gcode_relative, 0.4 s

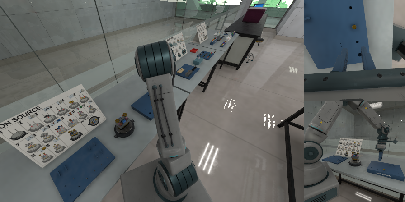R 533 -114 133, 0 0 -100, -92 -40 0, 28. Base. Camera -1 120 699, 65 -26 -71, -37 -93 0

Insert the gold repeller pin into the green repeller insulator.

G91 G1 X8.4 Y-30.0 Z-33.1 A0.1 B0.0 C4.7 S27.8
